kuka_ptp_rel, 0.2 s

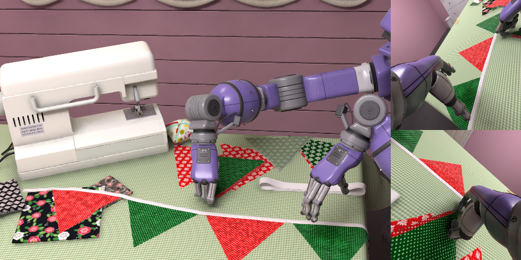R joints 118 38 -51 53 -95 80 138, 711 -274 1, -3 -4 -100, 64 77 -5, 14, tips 17 26 105, 17 67 107, 6 44 72, -10 40 64. L joints 118 12 -52 103 40 -115 62, 587 -9 92, 0 0 -100, -100 0 0, 96, tips 15 12 123, 21 -106 124, 4 -106 125, -13 -107 122. Torso joints 154. Camera 1411 785 1001, -45 -72 -53, -82 57 -7

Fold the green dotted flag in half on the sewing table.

R: PTP_REL {A1 -0.22, A2 0.43, A3 0.10, A4 0.49, A5 0.12, A6 0.06, A7 0.03}
R: GRIP(8.6)
R: SET_thumb({thumb_x 0.2, thumb_y 1.0, thumb_z 0.2})
R: SET_index({index_x 0.5, index_y -1.0, index_z 0.1})
R: SET_middle({middle_x 0.0, middle_y 0.0, middle_z -1.8})
R: SET_ring({ring_x 0.0, ring_y 0.1, ring_z -1.7})
